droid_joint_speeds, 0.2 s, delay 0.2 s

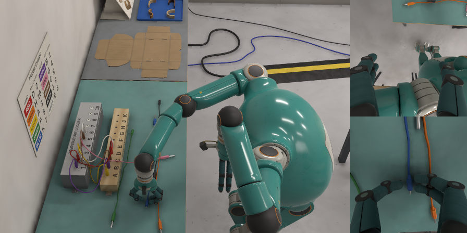R joints 115 0 -86 44 -84 80 70, 500 180 10, 0 -1 -100, -100 4 0, 21, tips 0 -19 130, 12 18 130, -12 18 131. L joints 118 107 -34 132 -33 115 -17, 224 291 350, 0 0 -100, 0 -100 0, 126, tips 0 75 145, 12 -74 147, -12 -74 147. Torso joints 412. Base. Camera 348 1209 1449, 3 -73 -69, -100 -4 0

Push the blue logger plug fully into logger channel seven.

[-0.01, -0.01, 0.00, -0.01, 0.00, -0.01, 0.00, 0.84, 0.000, 0.000, 0.000, 0.000, 0.000, 0.000, 0.000, 0.000, 0.000, 0.00, 0.01, 0.00, 0.00, 0.00, 0.00, -0.01, 0.00, 0.000, 0.000, 0.000, 0.000, 0.000, 0.000, 0.000, 0.000, 0.000, 0.000, 0.000, 0.000, 0.00]
